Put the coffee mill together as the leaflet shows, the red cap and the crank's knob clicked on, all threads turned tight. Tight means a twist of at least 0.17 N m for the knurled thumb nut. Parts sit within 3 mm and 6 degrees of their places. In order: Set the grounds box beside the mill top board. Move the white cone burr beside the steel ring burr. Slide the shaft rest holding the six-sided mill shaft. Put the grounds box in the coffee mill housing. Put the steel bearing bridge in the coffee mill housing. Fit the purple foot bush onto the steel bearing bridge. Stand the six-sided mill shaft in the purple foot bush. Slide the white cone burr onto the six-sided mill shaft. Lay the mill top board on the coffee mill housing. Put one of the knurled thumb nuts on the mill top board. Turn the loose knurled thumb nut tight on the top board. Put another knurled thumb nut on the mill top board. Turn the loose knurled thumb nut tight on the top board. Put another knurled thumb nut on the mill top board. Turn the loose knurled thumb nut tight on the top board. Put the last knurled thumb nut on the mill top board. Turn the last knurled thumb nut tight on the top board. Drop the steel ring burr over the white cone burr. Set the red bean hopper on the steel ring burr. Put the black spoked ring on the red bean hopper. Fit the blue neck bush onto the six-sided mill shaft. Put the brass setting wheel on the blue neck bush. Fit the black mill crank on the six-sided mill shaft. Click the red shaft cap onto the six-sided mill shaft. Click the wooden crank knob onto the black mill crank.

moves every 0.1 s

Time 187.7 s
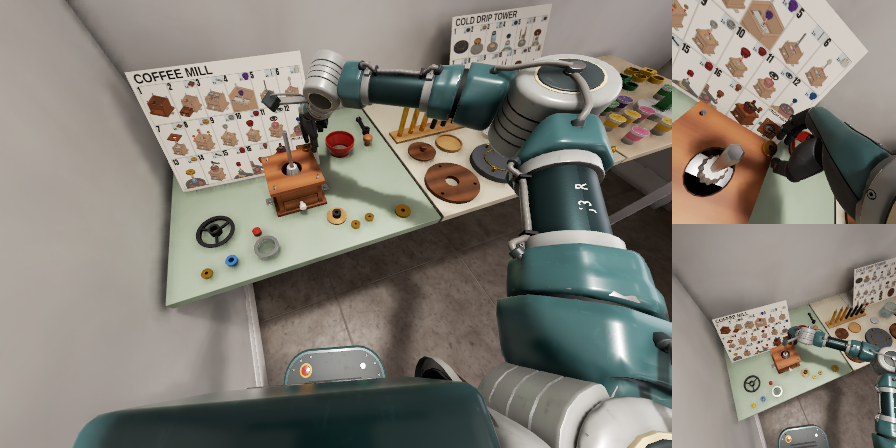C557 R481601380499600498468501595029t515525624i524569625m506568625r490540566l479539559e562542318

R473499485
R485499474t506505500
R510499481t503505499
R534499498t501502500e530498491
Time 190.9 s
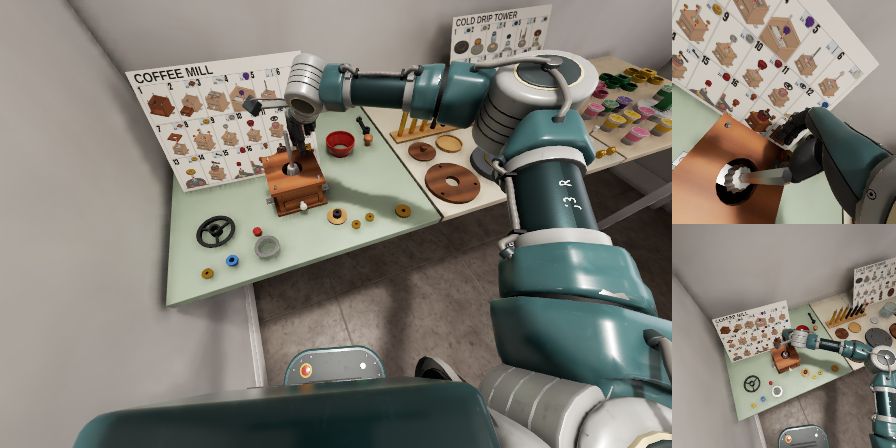C557 R475601375500600499468501595030t514524625i524569625m506568625r490540566l479539559e559542319

R534499499e528499492
R532500516t500501500m500499500e518501495
R512501523t499499500m499493499e498503501
R485500516m500498500
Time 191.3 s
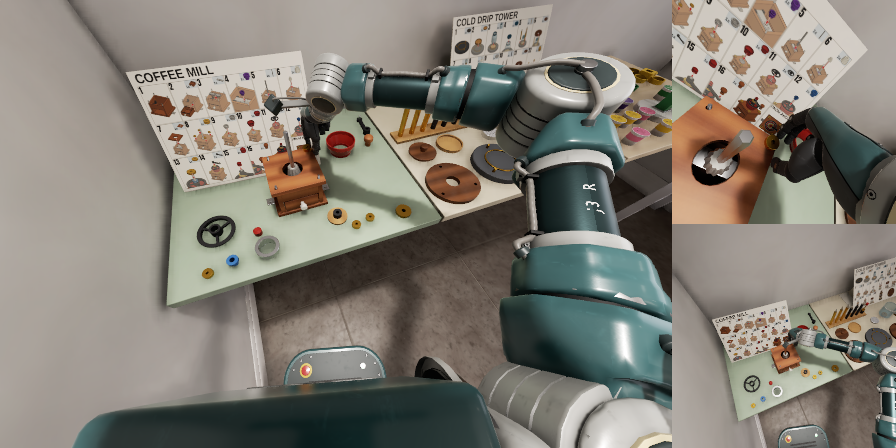C557 R484601378500600499468501595030t515525624i524570625m506570625r490540566l479539559e565542318

R468499501
R473499485
R485499473t507506500
R510500481t505506500e517496495
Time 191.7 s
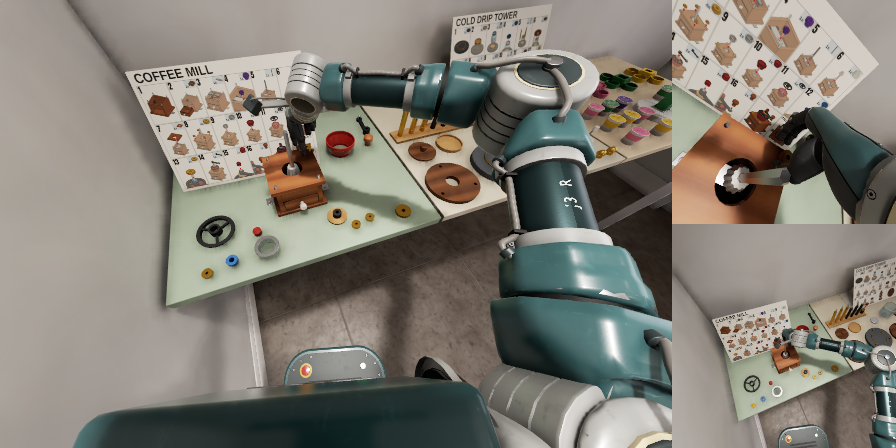C557 R475601375500600499468501595030t514523624i524569625m506569625r490540566l479539559e559542319

R534500498t502502500e530498491
R529500510t500500501
R503502510t499499500m499493498
R486502505i498494499m500498499
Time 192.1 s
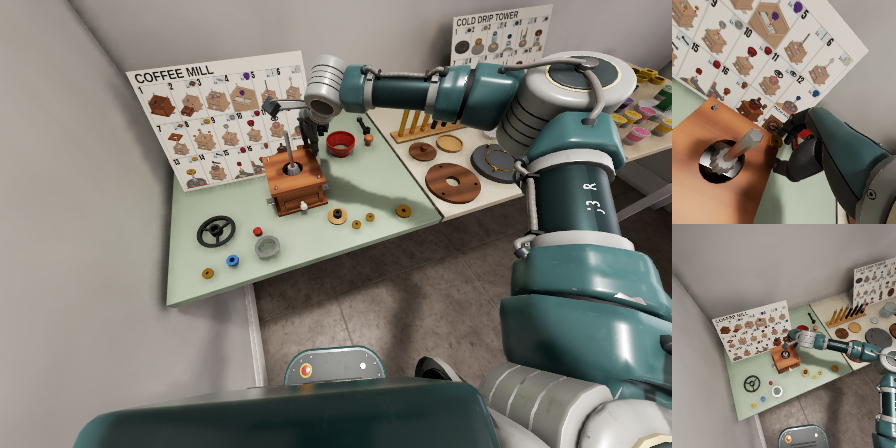C557 R482601377499600499468501595030t515525625i524571626m506569625r490540566l479539559e564542318

R486500501i499496500
Ri500499500
R500500499
Ri500501500
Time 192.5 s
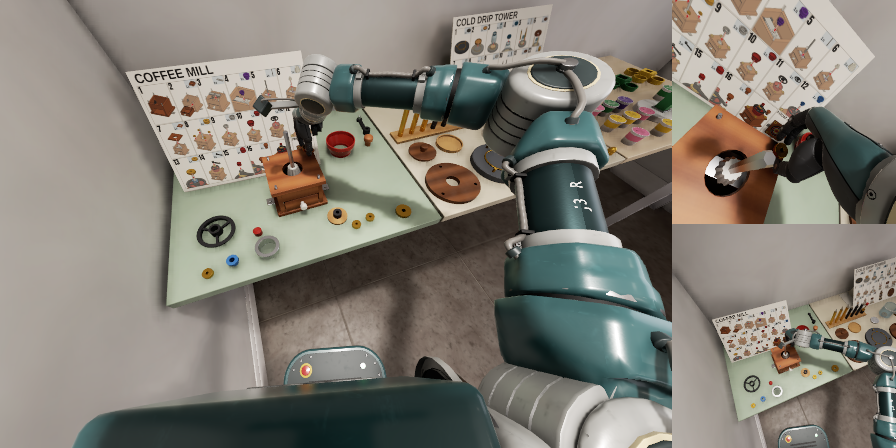C557 R479602377500600499468501595028t515525624i524568625m506568625r490540566l479539559e562542319

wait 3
Rt501500500
hold
R499501499
hold
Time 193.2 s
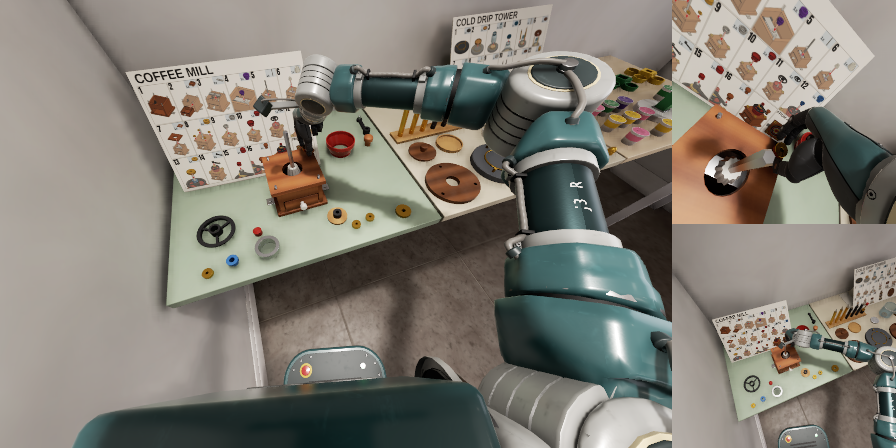C557 R479602377500600499468501595029t515525624i524568625m506568625r490540566l479539559e562542319

hold
R499500500t500503500i500497500m500497500
Rt500504500i500495500m500496500
Ri500495500m500496500
Rt500505500i500495500m500496500
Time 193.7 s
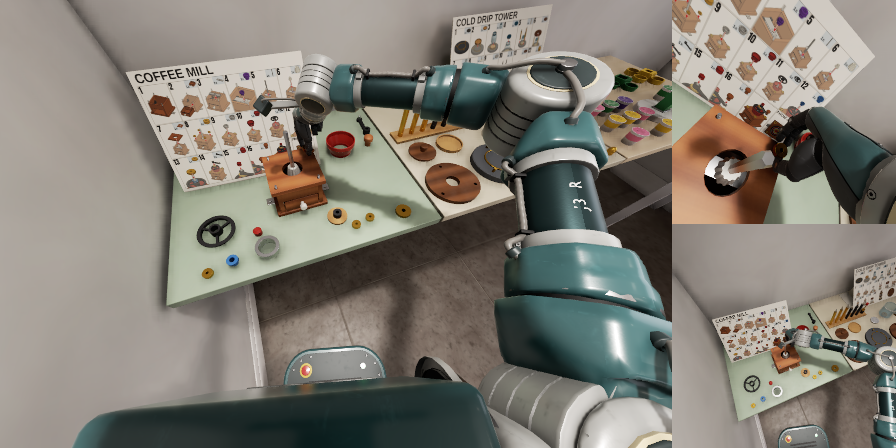C557 R479602378500600499468501595023t515526624i524564625m506565625r490540566l479539559e561542319

Rt500499500i500495500m500496500
Rt500499500i500495500m500496500
Ri500499500m500496500
Rm500495500
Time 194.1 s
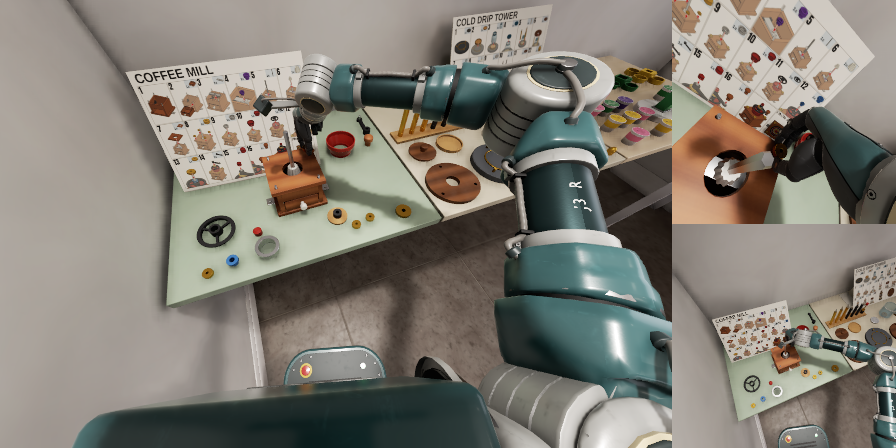C557 R479601378500600499468501595020t515525624i524560626m506561625r490540566l479539559e562542319

R499501498500502500500t501510498i499495498m500497499
R499501498500513500500t502524493i498488496m499492496r500500498l500501498
R499501498500525500500t504536486i497482493m499486492r500500497l501500497
R498500499500533499500t505536485i497482493m499484492l501500497e474495505
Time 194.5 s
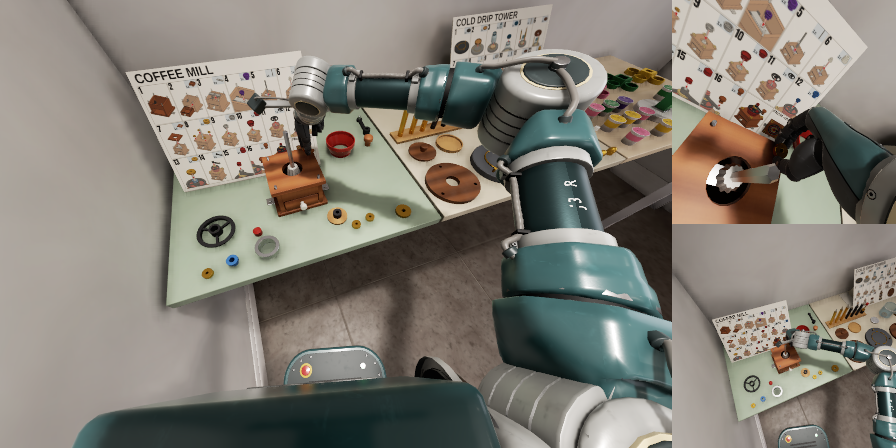C557 R479602378499600499485501599016t514529624i524558625m506561625r490540564l479539558e558541319

R498500500500534499500i497482493m499482491r500500497l501500497
R499500500500534499500i497484493m498481491r500500497e469496504
R499500499500534500500t509535485i497486494l500500498
R499500499500534500500t511535484m497481490r500500497l500500498
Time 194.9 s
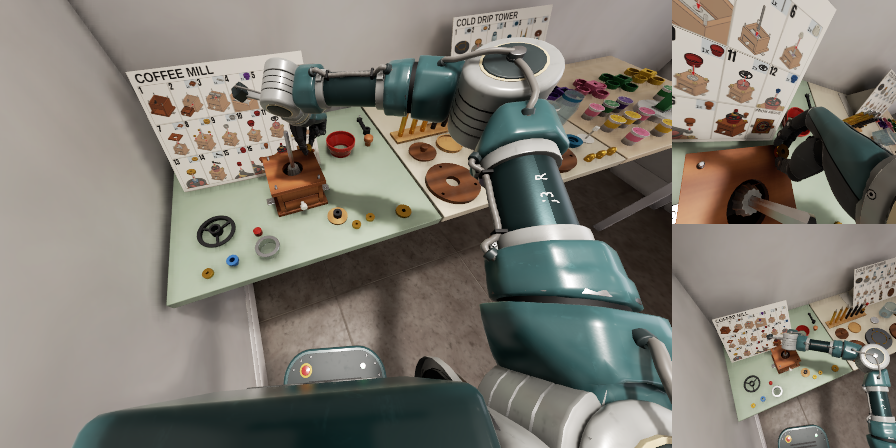C557 R479602378500600499526501596014t510529624i525554624m507561625r490540561l479539555e547540321

R499500499500532500500
R499500500500521500500t513534485i495487494r500501497l500501498
hold
hold
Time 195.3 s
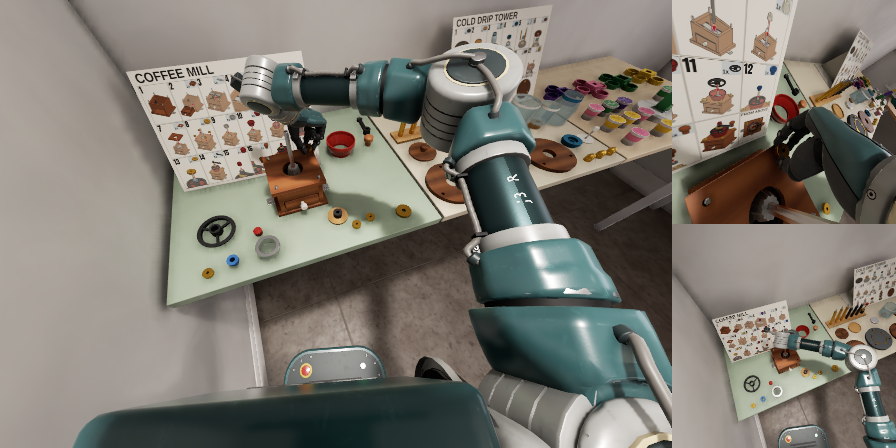C557 R479602378499600500559501581011t508531623i524555624m501559624r491541558l479540552e539541322

Rt515533485i496485493r499501499l500501499
Rt512526490i497489495m504485493
R499499500t504509498i499496499m502495498r500500499
R499498500t499500500i499501500m499500500r501499500l500499501
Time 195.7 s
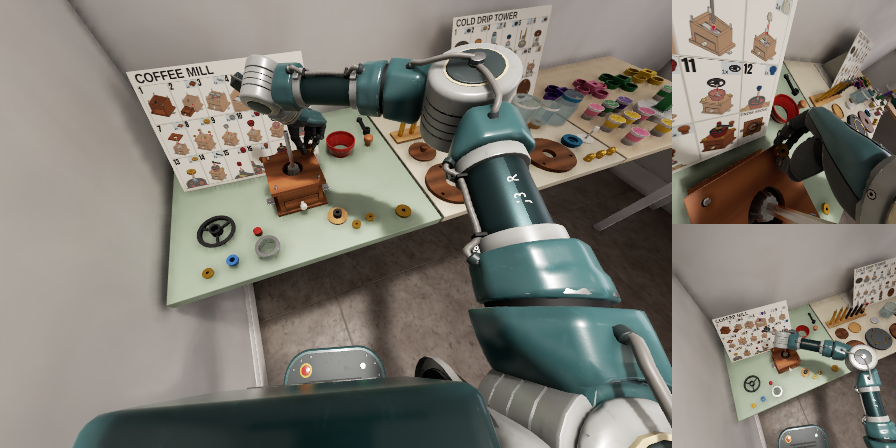C557 R479602378499600499559501581012t508530623i525555625m504560625r490541557l478541552e539541322

Rt500499500i499501500m498501500
R499497499t501499500i500502500m499502500r500500501
R499492499t501499500i500502500m499502500e497493499
R499488499t502496500i500508500m499506500r500500502l501500501
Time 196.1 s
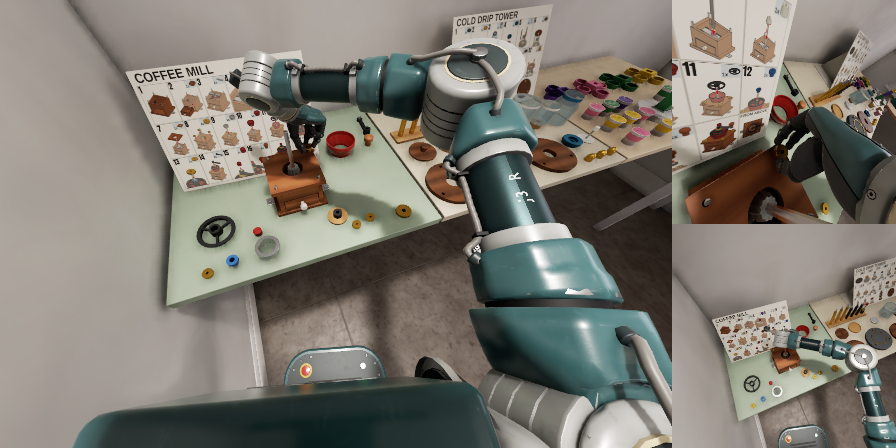C557 R479599378499600499559501581018t508527623i525558625m501563625r491541558l478540553e539540321

R499486499t505493500i499514500m502509500l500500503
R499490498t506495500i499511500m503507500r499501504
R500494499t505498501m504504501r499500504
Rm503501501l500500502
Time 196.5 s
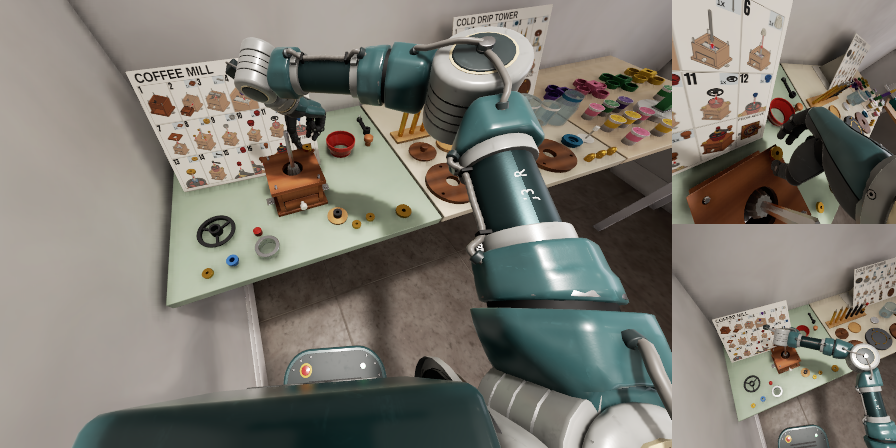C557 R479596378499600499559501581034t514522624i524570625m504571625r490541562l478540556e539537321

Rm502500500r500500502
Rr500500502
R500499497t501501500i500500501r500500502l501500502
R509496490500496500500m501500500r500500502
R519494481500490500500r500500502
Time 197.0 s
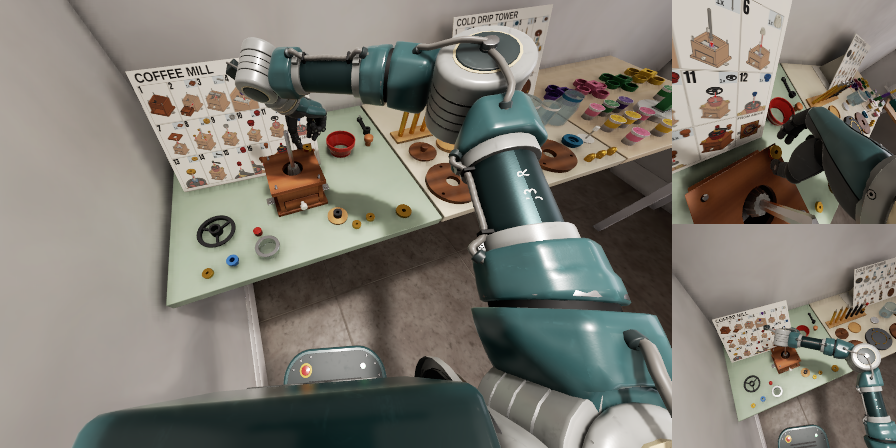C557 R480596377499600499558501582033t515523624i524571626m506570625r490541565l479540558e541537321

R531497472500482500500l500500501
R537502466500475500500l500499501
R540506464500471500500e570499481
R538509464500469500500e567502476
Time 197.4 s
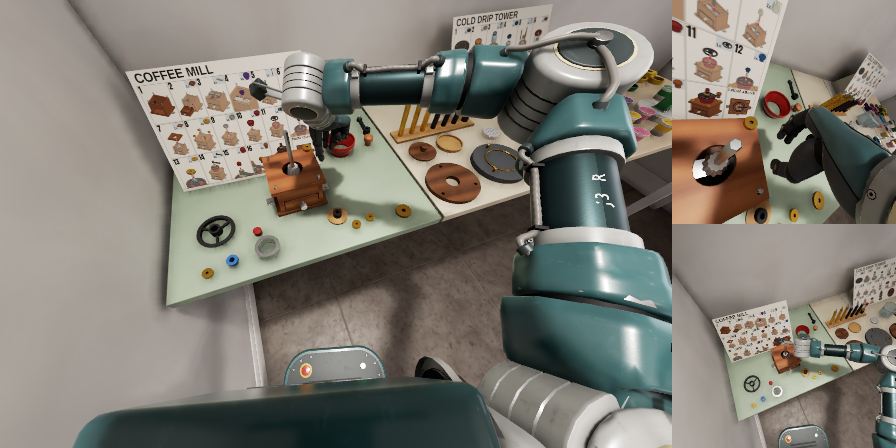C557 R494596364499600500529501596032t515523624i524570626m507570625r490541566l478539559e566535316

R535513465500469500500e563508472
R534516466499469500500e562513467
R534521467499469500500e557516463
R533524468500469500500
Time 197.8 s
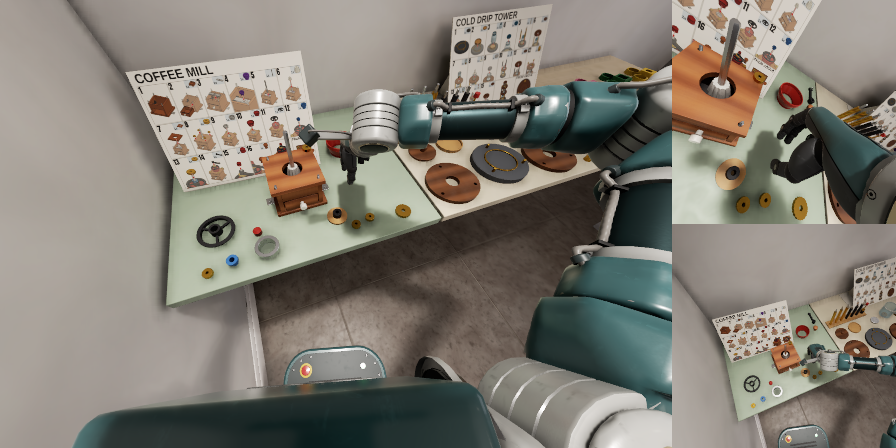C557 R507601352499600499490501600032t515523624i524570626m507570625r490541566l478539559e591539303

R531530469500470500500
R528534472500473500500
R521533479500480500500
R513528486500487500500
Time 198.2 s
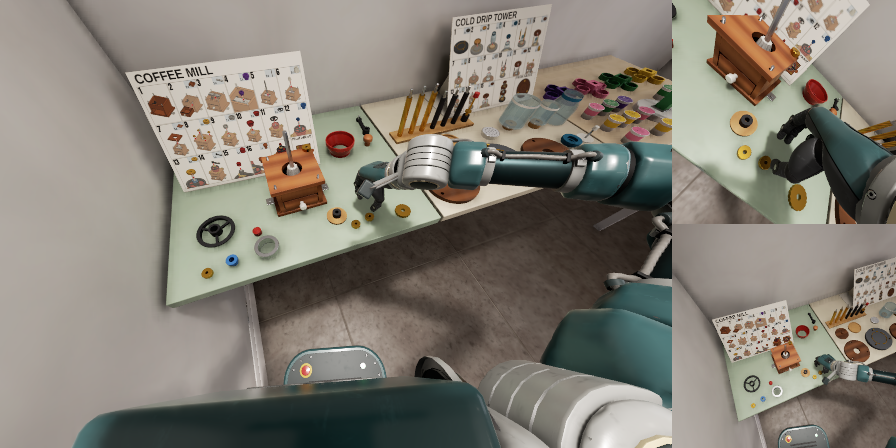C557 R520616340499600499450501587032t515523624i524570626m507570625r490541566l478539559e607548288

R505519493500493499500
R501510497
R499503499
hold
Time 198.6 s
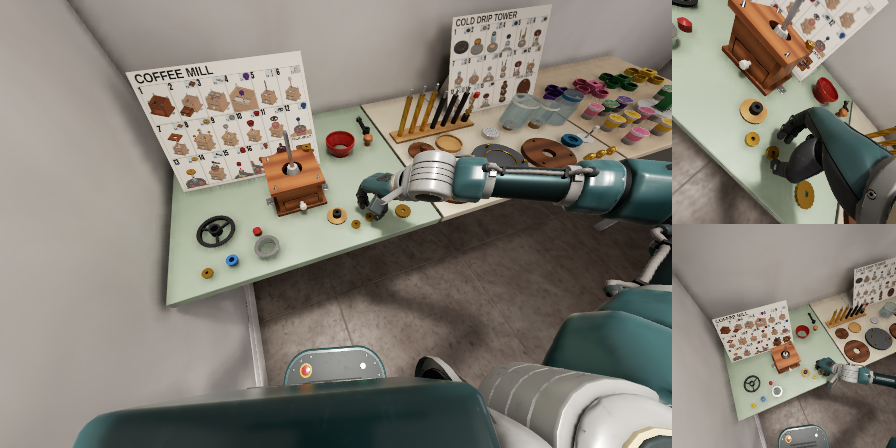C557 R522621338500600499444501583032t515523624i524570626m507570625r490541566l478539559e608550286

hold
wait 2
R500505499
R500511498
R500514498
